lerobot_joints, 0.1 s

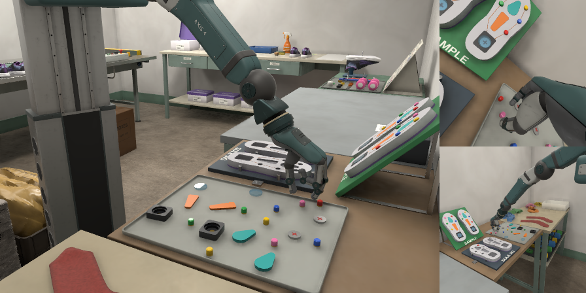R joints -16 106 28 9 0, 737 216 42, 0 0 -100, 96 28 0, 19, tips 15 23 124, 15 70 125, 7 43 74. Torso joints 937. Camera 1171 -352 388, -74 58 -34, 62 79 0
{"j1.pos": -16.5, "j2.pos": 106.3, "j3.pos": 27.6, "j4.pos": 9.2, "j5.pos": -0.1, "grip.pos": 19, "thumb_x.pos": 15.0, "thumb_y.pos": 23.0, "thumb_z.pos": 124.4, "index_x.pos": 15.0, "index_y.pos": 70.1, "index_z.pos": 125.3, "middle_x.pos": 6.5, "middle_y.pos": 43.1, "middle_z.pos": 73.8, "t1.pos": 936.7}

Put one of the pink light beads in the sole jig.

{"j1.pos": -16.4, "j2.pos": 110.9, "j3.pos": 20.0, "j4.pos": 12.2, "j5.pos": -0.2, "grip.pos": 11, "thumb_x.pos": 15.0, "thumb_y.pos": 28.9, "thumb_z.pos": 124.4, "index_x.pos": 15.0, "index_y.pos": 65.2, "index_z.pos": 125.3, "middle_x.pos": 6.5, "middle_y.pos": 42.8, "middle_z.pos": 73.4, "t1.pos": 936.7}
